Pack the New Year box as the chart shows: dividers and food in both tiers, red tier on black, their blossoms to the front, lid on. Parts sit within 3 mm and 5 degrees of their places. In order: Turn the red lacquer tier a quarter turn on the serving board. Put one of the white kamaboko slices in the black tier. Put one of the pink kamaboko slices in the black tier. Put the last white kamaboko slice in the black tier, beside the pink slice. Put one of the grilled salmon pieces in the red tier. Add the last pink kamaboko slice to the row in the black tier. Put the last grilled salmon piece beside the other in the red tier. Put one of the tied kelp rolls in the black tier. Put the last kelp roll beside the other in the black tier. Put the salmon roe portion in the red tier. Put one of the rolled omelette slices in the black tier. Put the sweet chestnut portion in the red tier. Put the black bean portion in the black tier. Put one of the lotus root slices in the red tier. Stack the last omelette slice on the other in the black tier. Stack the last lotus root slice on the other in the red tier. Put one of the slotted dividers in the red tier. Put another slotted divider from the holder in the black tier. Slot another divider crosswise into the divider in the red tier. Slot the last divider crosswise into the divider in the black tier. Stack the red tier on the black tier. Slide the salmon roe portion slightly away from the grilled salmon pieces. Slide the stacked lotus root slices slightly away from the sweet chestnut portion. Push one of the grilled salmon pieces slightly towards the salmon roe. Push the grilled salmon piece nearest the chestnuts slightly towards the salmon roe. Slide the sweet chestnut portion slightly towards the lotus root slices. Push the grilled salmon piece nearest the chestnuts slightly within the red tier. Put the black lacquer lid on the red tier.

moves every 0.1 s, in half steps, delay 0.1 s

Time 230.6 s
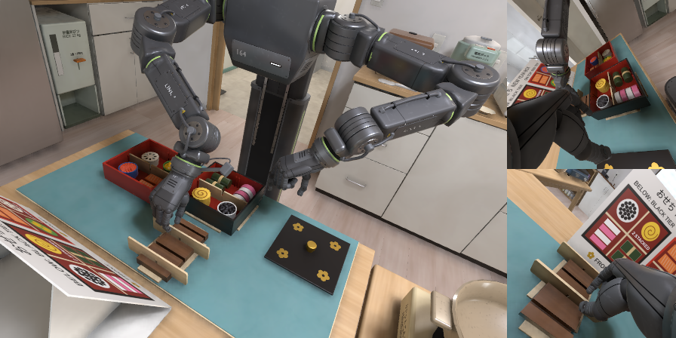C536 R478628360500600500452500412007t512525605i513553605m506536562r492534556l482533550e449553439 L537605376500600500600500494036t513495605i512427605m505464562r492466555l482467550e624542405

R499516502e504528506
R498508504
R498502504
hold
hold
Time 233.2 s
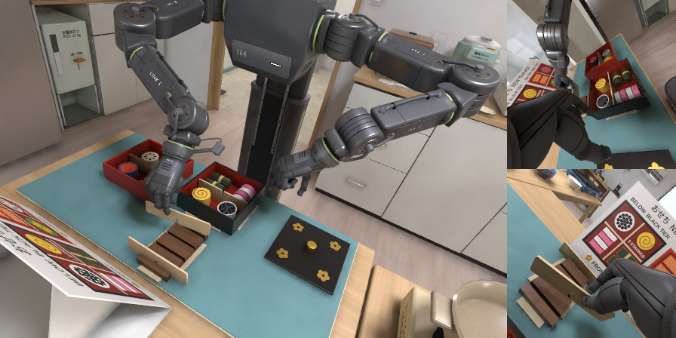C536 R473618369500600498478498402000t513534605i514546606m506537556r492535550l482534546e431550448 L537605376500600500600500494036t513495605i512427605m505464562r492466555l482467550e624542405

R444442593497418496500e389432594
R444462593498416495500
R443480594500414496500
R444490593501414494500
R442498592500416496500
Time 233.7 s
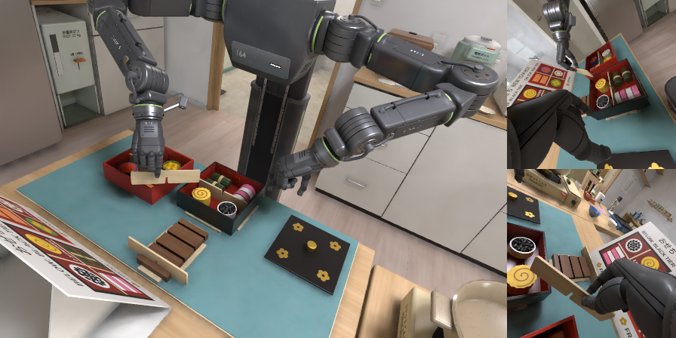C536 R462611387503600498537497407000t513534605i514546606m506537556r492535550l482534546e413538466 L537605376500600500600500494036t513495605i512427605m505464562r492466555l482467550e624543405

R442502587498418495500
R445510586499418493500
R449516582499422493500
R459516567499436493500
R471514548501454494500
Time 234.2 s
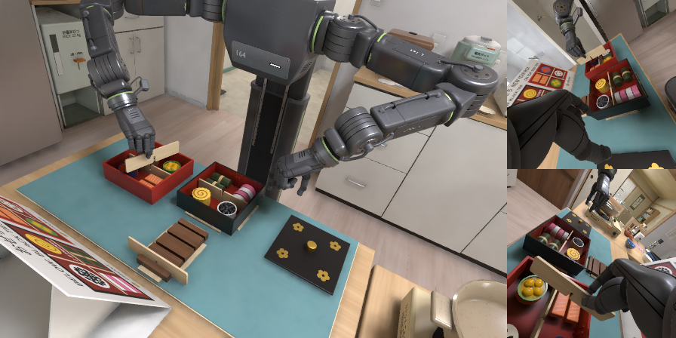C536 R451613404507600500579495439000t513534605i514546606m506537556r492535550l482534546e405546482 L537605376500600500600500494036t513495605i512427605m505464562r492466555l482467550e624543405

R483508529502472496500
hold
hold
R501500503
hold
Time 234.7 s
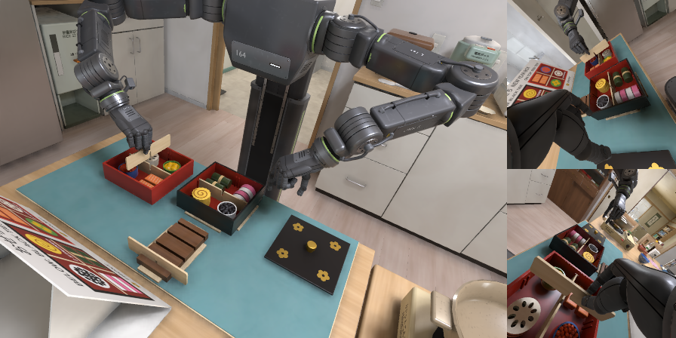C536 R449614407508600502586494449000t513534605i514546606m506537556r492535550l482534546e405548484 L537605376500600500600500494036t513495605i512427605m505464562r492466555l482467550e624543405

hold
R501512503501500498500e504502493
R501522503505500496500
R501528503
R499524502
R498514499
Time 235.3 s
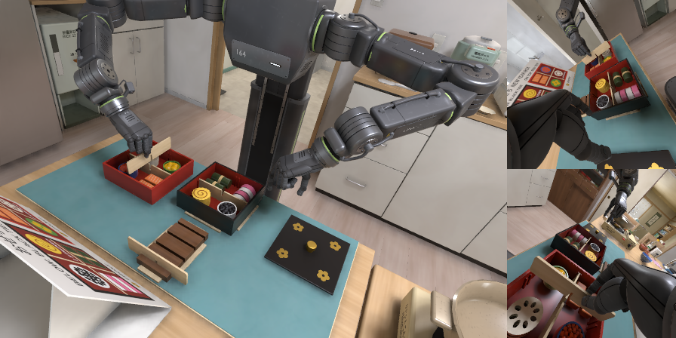C536 R449618408510599504586493449000t513534605i514546606m506537556r492535550l482534546e405550482 L537605376500600500600500494036t513495605i512427605m505464562r492466555l482467550e624542405

R498506499
R500504500497500501500
R501504503495500502500
R501504503494500504500
R500502504494500504500
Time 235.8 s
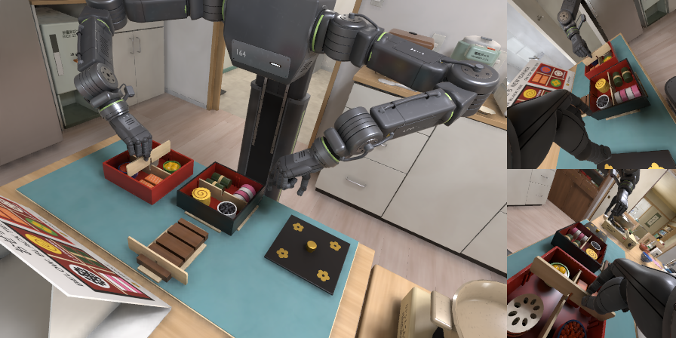C536 R449619407509600502586493449000t513534605i514546606m506537556r492535550l482534546e406551482 L537605376500600500600500494036t513495605i512427605m505464562r492466555l482467550e624542405

hold
hold
hold
R501502503
R501506503
R501510503
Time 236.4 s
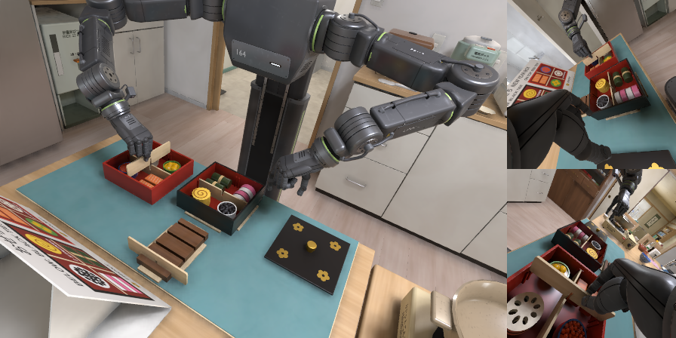C536 R449620407508600500586493450000t513534605i514546606m506537556r492535550l482534546e405551483 L537605376500600500600500494036t513495605i512427605m505464562r492466555l482467550e624542405

R499510502
hold
hold
R501500503
hold
hold
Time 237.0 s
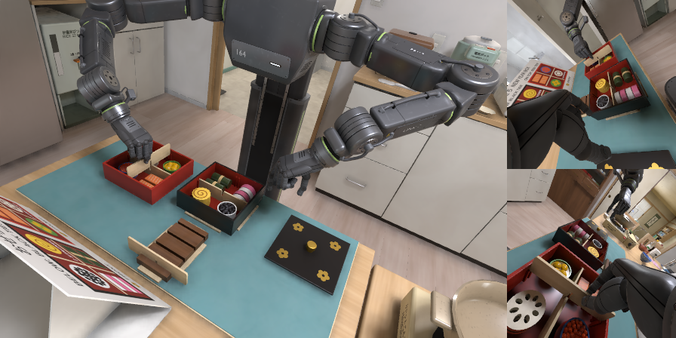C536 R449621407508600500586493450000t513534605i514546606m506537556r492535550l482534546e406552483 L537605376500600500600500494036t513495605i512427605m505464562r492466555l482467550e624542405

R501504503497500501500
R502510501
R501518503
R501524503
R501526503
R500526500
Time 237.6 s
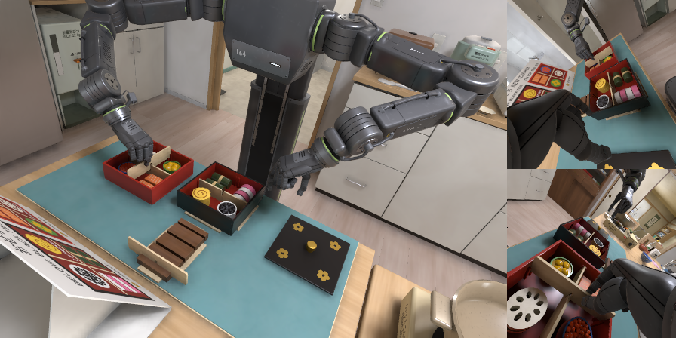C536 R449625407508600499586493450000t513534605i514546606m506537556r492535550l482534546e406554483 L537605376500600500600500494036t513495605i512427605m505464562r492466555l482467550e624542405

R500522500
R499518502
R501510503
R501506503
hold
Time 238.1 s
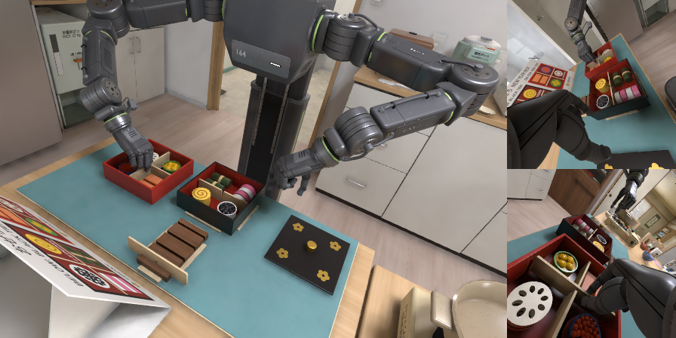C536 R449629407508600499586493450000t513533605i514546606m506537556r492535550l482534546e407556482 L537605376500600500600500494036t513495605i512427605m505464562r492466555l482467550e624542405

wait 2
Rt501505498i501495498l500500499 Lt500499500i500502500
Rt500502500i500498500l500500499 Lt500493500i500508500
Rt500499500i500501500l500500501 Lt500489500i500512500
Rt500499500i500501500l500500501 Lt500490500i500512500
R499498502t500498500i500502500 Lt499490500i500512500
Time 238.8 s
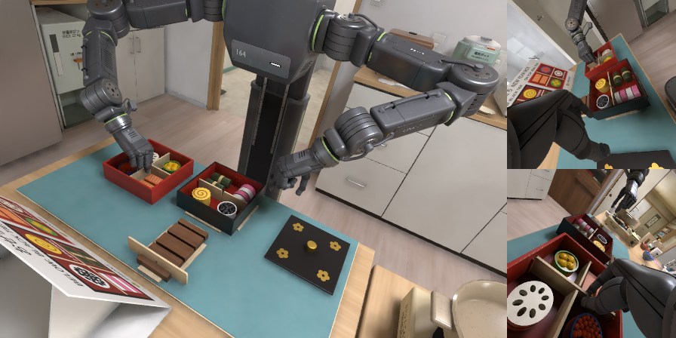C536 R449629407508600499586493450000t513532605i513547606m506537556r492535550l482534546e407556482 L537605376500600500600500494025t513487605i512436606m505464562r492466555l482467550e624542405

Rt500498500i499503500 Lt499490500i500506500
Rt500495500i499505500m500500501r500500501 Lt500491500i500506500
Rm500499503r500500502l500500501 Lt501497499i501506499r500500499
Rm500499503l500499502 Lt500499500i500503500r499500500
Rm500499503 Lt500497499i500503499
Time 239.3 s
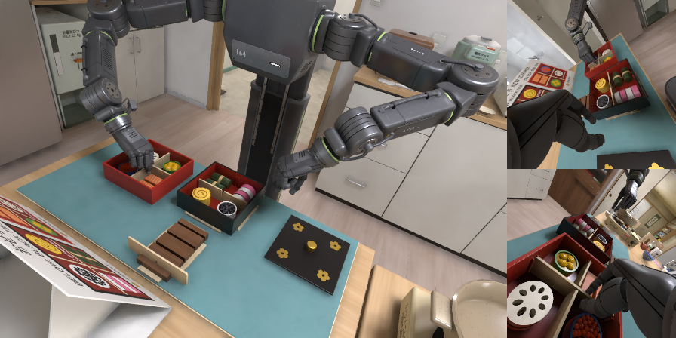C536 R449629407508600499586493450004t512527605i513552606m506537558r492535551l482534547e407556482 L537605376500600500600500494008t513476605i513447605m505464562r492466555l482467550e624542405

Rm500499503r500500502l500499502 Lt500495499i500503499m500500498r500500499l500500499
Lt500499500i500501500m500500501r501500500l500500501
R502498501m499500502 L497498501500498500500t500500501i500498500m500500501
R502494501r499500502l500500501 L484498492500490500500t500501501i500497501m500500501r500500501l500500501
R501492503 L462498478500478500500
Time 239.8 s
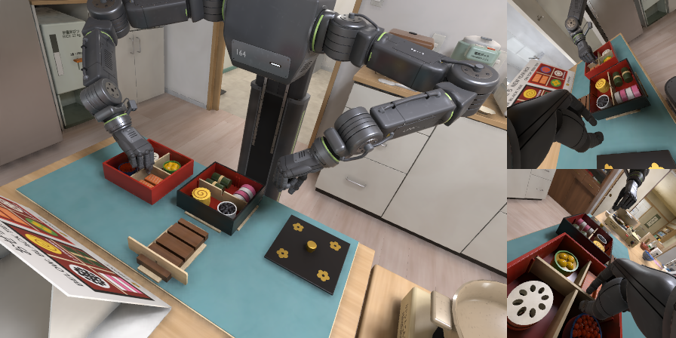C536 R449629407508600499586493450005t512527605i513552606m505536561r492535554l482532549e407556482 L537605376500600500600500494006t513474605i513448605m505464563r492466555l482467550e624542405

R499488502m500501501 L424498455500458500500
R499482502r500499501e497482496 L390500433500440500500
R496468500499510502500e492474507 L363510417500424500500
R491450500500522504500e486456513 L348522407499416502500
R484418501503542508500e479430528 L342542404496412503500
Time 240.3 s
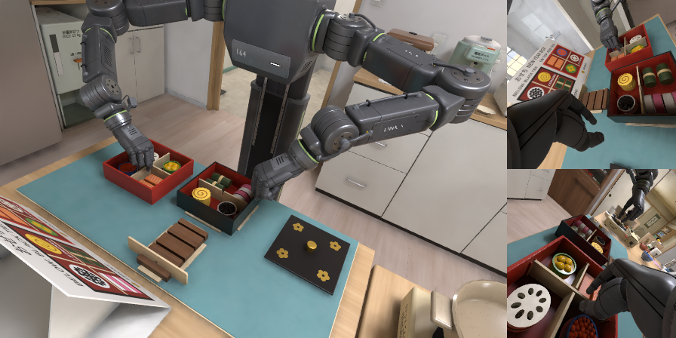C536 R449625407507600499585493447005t512527605i513552606m505537562r491534556l482532550e406552483 L519606364501600502596498529006t513474605i513447606m505464562r492466556l482467550e606545391

R479392501504558511500e479400528 L341560403495410502500
R479392501503558508500e484400528 L343574407495410502500
R484414501503548508500 L352578411495416502500
R492448503503528504500 L381566430495432502500
R497474501 L413550451495450502500
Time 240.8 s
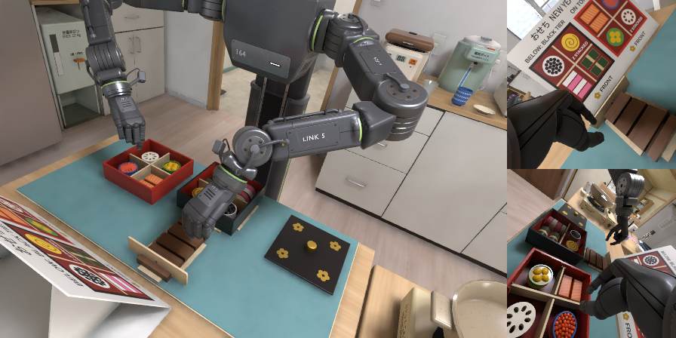C536 R445607407500600499562499422005t512527605i513552606m505537562r491534556l482532550e403535488 L488619345501600502562498578006t513474605i513447606m505464562r492466556l482467550e569556383

L451528473495470502500
R504496502500502500500
hold
hold
hold
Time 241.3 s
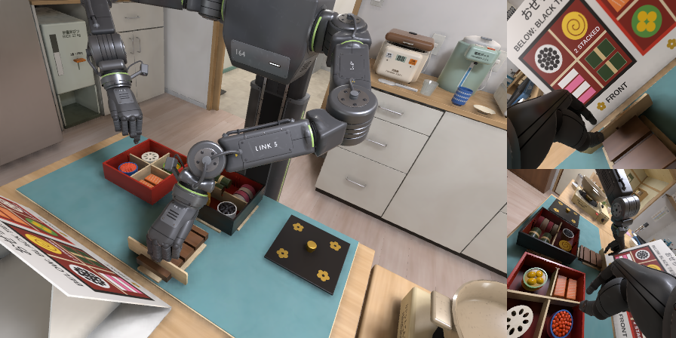C536 R444605407500600500559500419005t512527605i513552606m505537562r491534556l482532550e403534488 L479624340500600500548500588006t513474605i513447606m505464562r492466556l482467550e560559385

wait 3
L504500502
L504500500
hold
L504498502
hold
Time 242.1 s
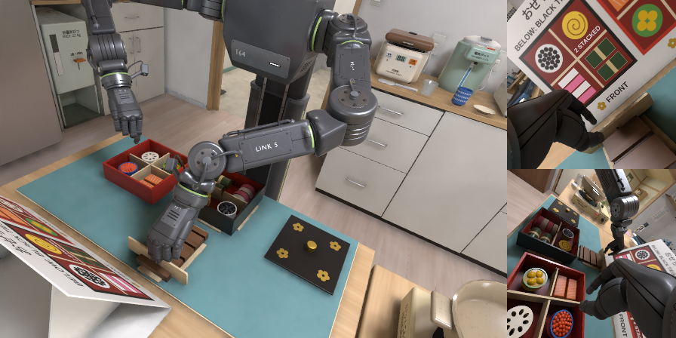C536 R444605407500600500559500419005t512527605i513552606m505537562r491534556l482532550e403534488 L479625340500600500548500588006t513474605i513447606m505464562r492466556l482467550e560560385

hold
R504498502
L502504501
L500512500
L500522500
L501528503
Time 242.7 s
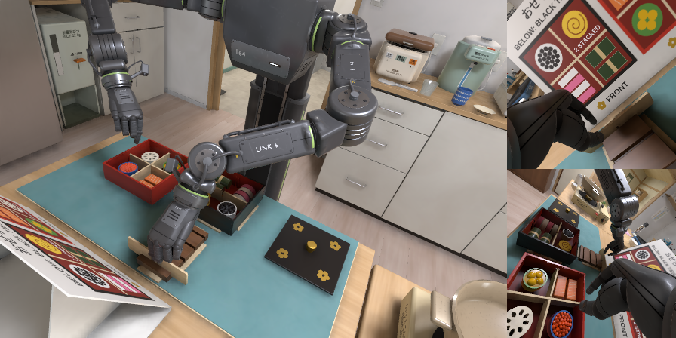C536 R445605407500600500559500419005t512527605i513552606m505537562r491534556l482532550e403534488 L479626340500600500548500588006t513474605i513447606m505464562r492466556l482467550e559560385

L502526501500498500500
L502520501
hold
hold
hold
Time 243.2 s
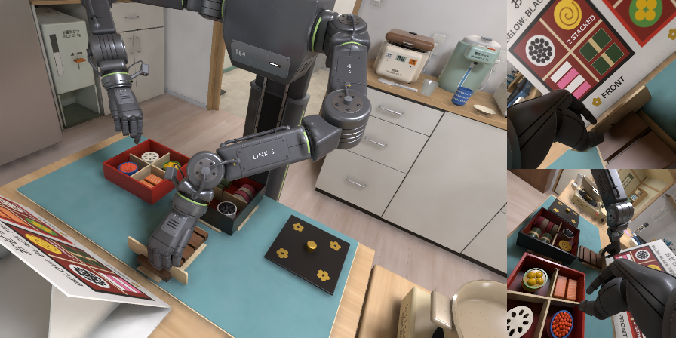C536 R445605407500600500559500419005t512527605i513552606m505537562r491534556l482532550e403534488 L479630340500600500547500588006t513474605i513447606m505464562r492466556l482467550e558563386

hold
Lt500495500i500503500
Lt500493500i500506500
hold
Lt500494500i501506500
Lt500494500i501506500
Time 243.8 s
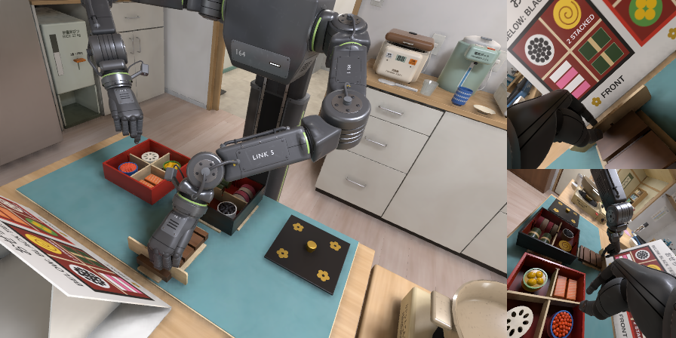C536 R445605407500600500559500419005t512527605i513552606m505537562r491534556l482532550e403534488 L479630340500600500547500588000t513468605i513452606m505464562r492466556l482467550e558563386

L501496503t500497499
L501490503t501494497i501506497m500500499r500500499l500500499
L501480503t501493497i501507497m500500497r500500497l500500498
L503470504500502500500t500490497i501508497
L507466513500510500500m500500497l501500498
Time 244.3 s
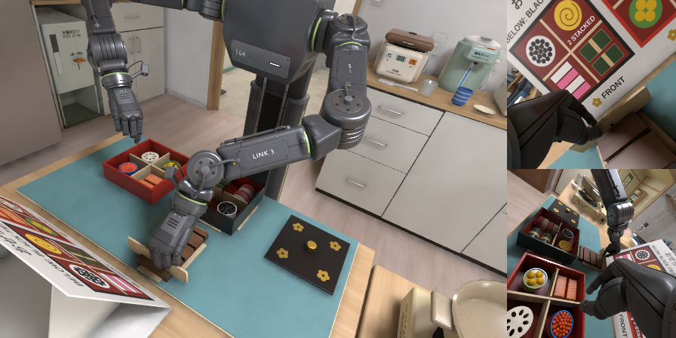C536 R445605407500600500559500419005t512527605i513552606m505537562r491534556l482532550e403534488 L479629340500600500547500588000t513467605i514454606m505464561r492466554l482467549e559562386

L512464524499520502500m500500497r500500498l501500498
L522452545499538502500
L529438566501556503500e582458488
L536430583501570503500m500499498r500499498l500500498e590450490
L541430592503580504500
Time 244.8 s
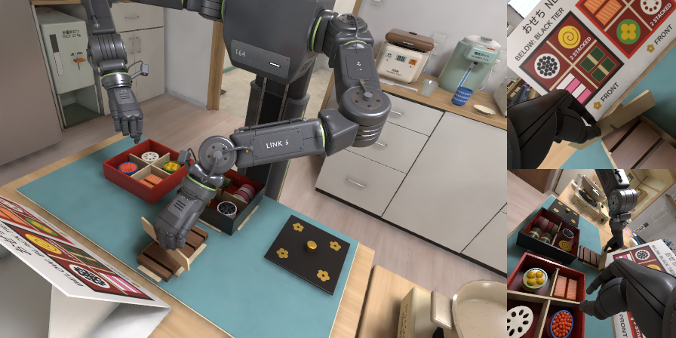C536 R445605407500600500559500419005t512527605i513552606m505537562r491534556l482532550e403534488 L482619347499600499566501576000t512465605i513453606m505463557r492467552l483467547e572555383

L541444595503584504500t502492498l500499499
L542462598503584504500
L541478597503584504500
L542490598504584505500
L541498597505586503500
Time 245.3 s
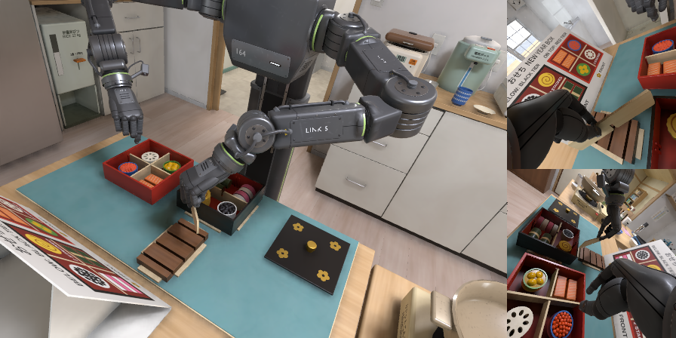C536 R445605407500600500559500419005t512527605i513552606m505537562r491534556l482532550e403534488 L490611366497600501596502528000t513466605i513453606m505462556r492466550l482466545e587549384

L541504597505586503500
L539512596505584503500
L535518590505578503500
L528518573505562503500e503516504
L520514553504546502500
